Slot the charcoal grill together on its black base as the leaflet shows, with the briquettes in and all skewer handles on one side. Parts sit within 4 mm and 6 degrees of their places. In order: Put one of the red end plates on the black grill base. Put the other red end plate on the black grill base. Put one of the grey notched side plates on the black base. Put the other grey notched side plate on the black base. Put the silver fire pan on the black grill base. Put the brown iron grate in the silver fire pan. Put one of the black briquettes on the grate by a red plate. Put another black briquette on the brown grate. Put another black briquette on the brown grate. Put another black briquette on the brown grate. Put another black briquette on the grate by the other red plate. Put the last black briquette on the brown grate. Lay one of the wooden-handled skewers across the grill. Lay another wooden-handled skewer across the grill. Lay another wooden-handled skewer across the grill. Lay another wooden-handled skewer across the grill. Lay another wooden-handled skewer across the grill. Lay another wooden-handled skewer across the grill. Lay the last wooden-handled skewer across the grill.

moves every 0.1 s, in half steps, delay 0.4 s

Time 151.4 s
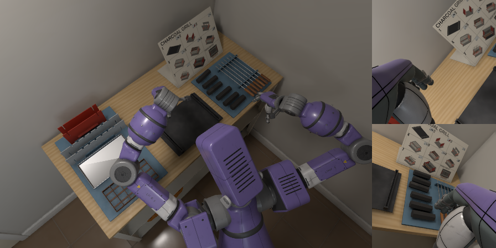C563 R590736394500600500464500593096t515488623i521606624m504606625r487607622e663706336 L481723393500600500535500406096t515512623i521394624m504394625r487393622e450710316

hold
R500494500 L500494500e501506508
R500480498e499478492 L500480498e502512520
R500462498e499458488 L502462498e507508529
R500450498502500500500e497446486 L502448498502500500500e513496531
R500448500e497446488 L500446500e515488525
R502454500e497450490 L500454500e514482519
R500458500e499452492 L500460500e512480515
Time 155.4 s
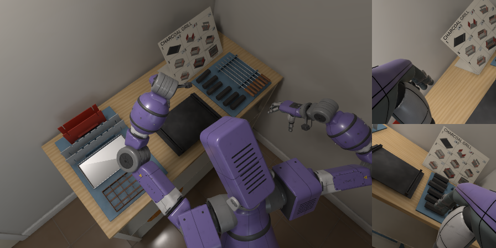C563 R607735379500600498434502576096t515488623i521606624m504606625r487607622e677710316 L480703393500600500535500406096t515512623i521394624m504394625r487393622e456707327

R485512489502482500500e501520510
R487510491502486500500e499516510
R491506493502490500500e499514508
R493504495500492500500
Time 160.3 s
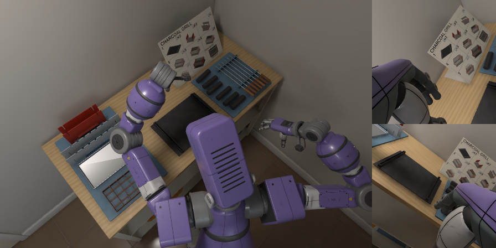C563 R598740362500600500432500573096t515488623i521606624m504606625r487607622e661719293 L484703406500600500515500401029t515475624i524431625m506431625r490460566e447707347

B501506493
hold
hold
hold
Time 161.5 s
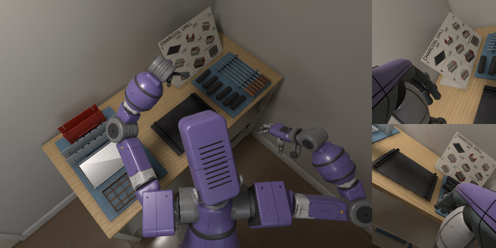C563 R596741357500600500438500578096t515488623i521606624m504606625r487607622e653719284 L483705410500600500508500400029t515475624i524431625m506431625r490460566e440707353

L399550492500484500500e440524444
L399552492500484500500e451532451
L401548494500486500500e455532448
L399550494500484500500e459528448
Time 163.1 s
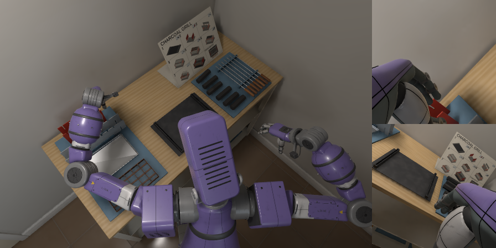C563 R596741357500600500438500578096t515488623i521606624m504606625r487607622e653719284 L401745406500600500550500414029t515475624i524431625m506431625r490460566e406723314

L403548494500484500500e504506504
L411546493500486500500e505502512
L429534495502488502500
L449524497502492502500
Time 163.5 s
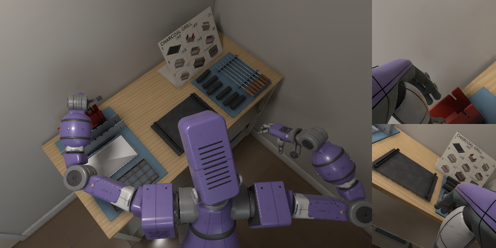C563 R596741357500600500438500578096t515488623i521606624m504606625r487607622e653719284 L379755404500600499560499420029t515475624i524431625m506431625r490460566e405725313

L474512499500496502500
L492506501
L500500502
hold
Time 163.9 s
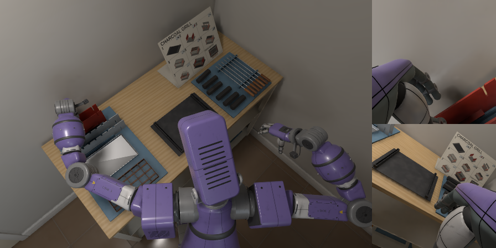C563 R596741357500600500438500578096t515488623i521606624m504606625r487607622e653719284 L364763403501600500567499425029t515475624i524431625m506431625r490460566e406726316

L502502502t500497500i500503500m500502500
L506512503t500495500i500505500m500504500
L511526507i500505500m500504500
L509544507t500496500i500505500m500504500
L506558503t500496500i500505500m500504500
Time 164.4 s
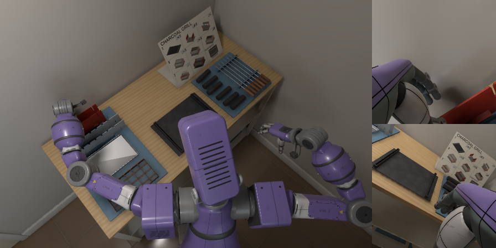C563 R596741357500600500438500578096t515488623i521606624m504606625r487607622e653719284 L363764403500600499567500426029t515475624i524431625m506431625r490460566e407726316

L502552502t500496500i500505500m500504500
L500540500502500500500t500496500i500505500m500504500
L500522500t500496500i500505500m500504500
Lt500496500i500506500m500504500
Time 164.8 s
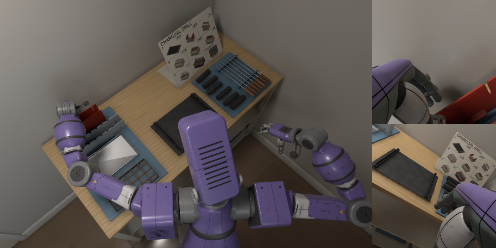C563 R596741357500600500438500578096t515488623i521606624m504606625r487607622e653719284 L364771404500600499567500426018t515470624i524437625m506436625r490460566e407729316

Lt500496500i500506500m500504500
Lt500496500i500505500m500504500
Lt500496500m500504500
Lt499500500i499501499m500505500
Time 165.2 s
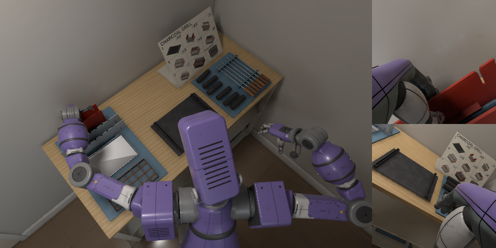C563 R596741357500600500438500578096t515488623i521606624m504606625r487607622e653719284 L365778404500600500567500426008t515465624i524444626m506441625r490460566e407731316

Lt500498499i499502499m500502500
Lt500490497i498507498m500502499r500500499
Lt502482494i498510497m500504497r500500497
Lt502477491i497513495m499508495
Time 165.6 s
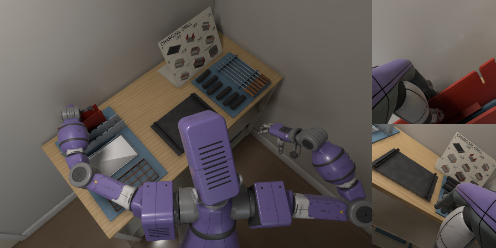C563 R596741357500600500438500578096t515488623i521606624m504606625r487607622e653719284 L365777404500600500567500426001t515462625i524447626m506446625r490460566e407731316

L500496500r500500497
L500480500t502477490i496514494m499509495r500500497
L504458504m500508496
L526440520500508500500r500500497
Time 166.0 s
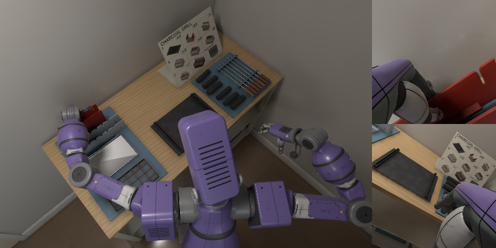C563 R596741357500600500438500578096t515488623i521606624m504606625r487607622e653719284 L365778404500600500567500426000t515461624i524448626m506447625r490460564e407731316

L552434537500518500500
L576448557502526500500r500499497
L587470564502530500500
L593488569500532500500t503477490i495511495m499510494r500499498e523496546
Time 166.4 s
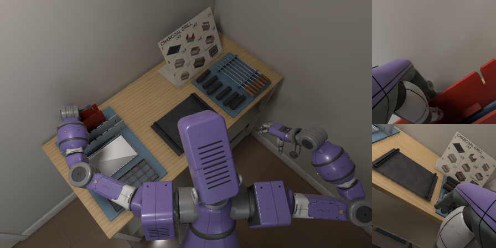C563 R596740358500600500438500578096t515488623i521606624m504606625r487607622e653719284 L365773405500600500567500426000t516461625i526449626m506448624r490460561e407729317

L591490569502532500500e525494548
L593492567502532500500
L593496561502530500500t504477490m500510495r500499499
L596494559502530500500
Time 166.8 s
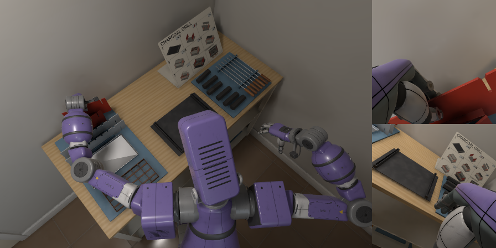C563 R596741358500600500438500578096t515488623i521606624m504606625r487607622e653719284 L381765416500600500552500414000t515461624i526450625m506446625r490459557e411728324

L600494556502532500500
L601492550502532500500
L603492546502532500500
L606492540502530500500
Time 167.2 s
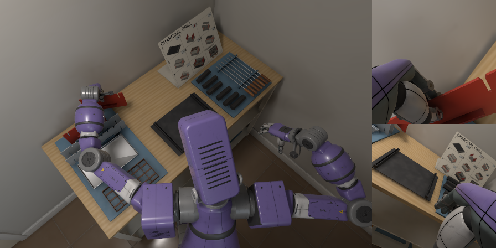C563 R596741358500600500438500578096t515488623i521606624m504606625r487607622e653719284 L400765430500600501531501405000t515461624i527451625m506447625r490458556e417729334

L610494533502530500500e534498535
L611494527500530500500t504476490i493512495r500499500e535500529
L613494521502530500500e531498529
L614496515502530500500
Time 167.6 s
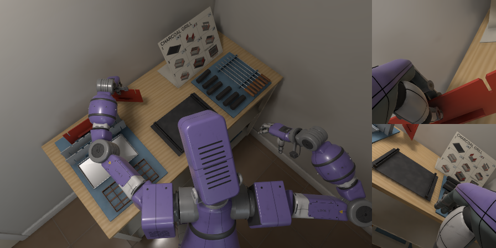C563 R596741358500600500438500578096t515488623i521606624m504606625r487607622e653719284 L422764440500600502508502400000t515461624i527451625m506446625r490458556e425730343

L611494509502528500500
L613494503500528498500
L616494498500528498500
L612494493500526500500
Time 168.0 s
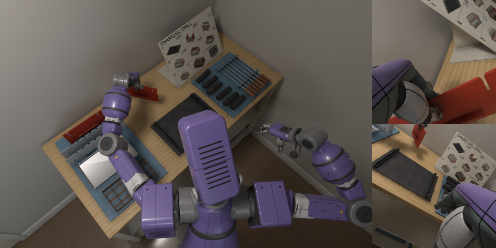C563 R596741358500600500438500578096t515488623i521606624m504606625r487607622e653719284 L445764446500600503487503401000t515461624i522449626m506447625r490457556e432730348

L613494487502526500500e528500517
L611494483502526500500e528500515
L611494481500526500500e534500519
L613496481500524498500e538502520
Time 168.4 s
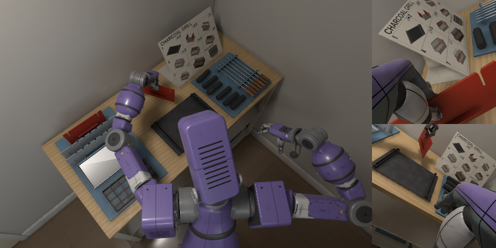C563 R596741358500600500438500578096t515488623i521606624m504606625r487607622e653719284 L469764446501600503467504406000t515461624i522449626m506448625r490457556e439732353

L611494483502524498500e542500522
L613492481502526498500e548502521
L615494481500526500500e557500522
L611494481500524500500e560496522
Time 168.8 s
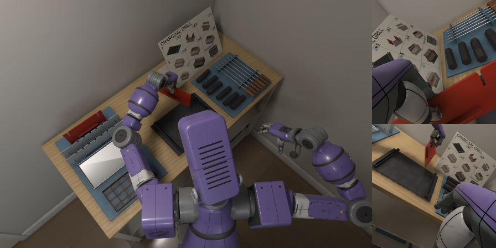C563 R596741358500600500438500578096t515488623i521606624m504606625r487607622e653719284 L492764442502600503450504414000t515461624i522449626m506448625r490457556e446732356

L605494483500522500500e560494518
L581494486502518498500e548496513
L559496488500514498500e535498509
L528494495
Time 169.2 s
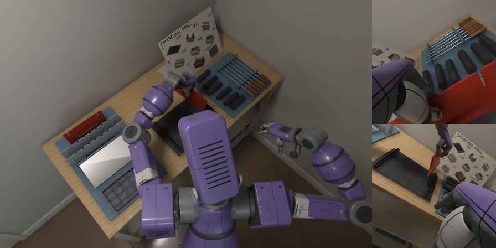C563 R596741358500600500438500578096t515488623i521606624m504606625r487607622e653719284 L516764438503600503435505424000t515461624i522449626m506448625r490457556e457732361

L510496497500502500500
hold
Lt503477490i499513494
L500498500
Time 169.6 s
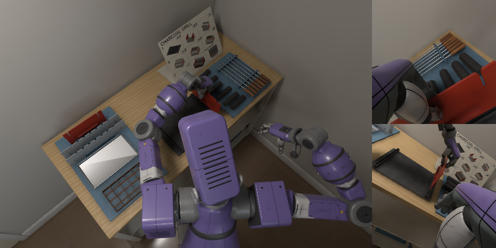C563 R596741358500600500438500578096t515488623i521606624m504606625r487607622e653719284 L531763435504600503427505432000t515461624i522449626m506448625r490457556e465732363

L502506500504498502500
L504516500506496503500i497511496m499508495
L504524500506496503500
L502524500
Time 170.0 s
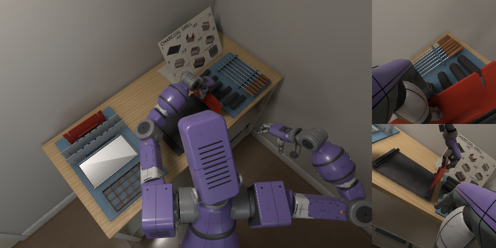C563 R596741358500600500438500578096t515488623i521606624m504606625r487607622e653719284 L532763435504600503427505432000t515461624i523449626m506448625r490457556e465732363

L500522498
L500518498
L500512498
hold
